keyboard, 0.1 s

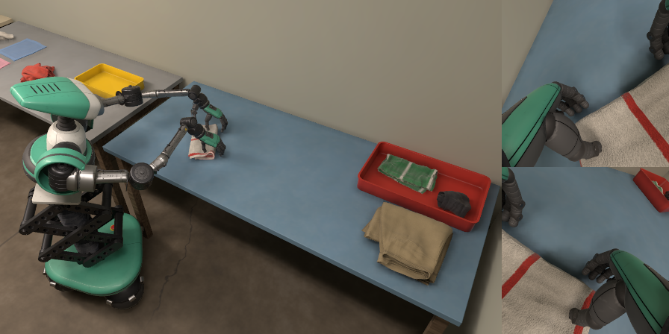R -223 1267 1474, -9 99 10, 99 8 6, 58, tips 15 10 124, 21 83 125, 4 83 125, -13 84 122, -28 85 109. L -222 1269 1646, -9 99 -9, -100 -8 5, 58, tips 15 -10 125, 21 -83 126, 4 -83 125, -12 -84 122, -28 -86 109. Base. Camera 1296, -2 68 73, 100 3 0

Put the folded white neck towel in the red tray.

R> f3 L> f2
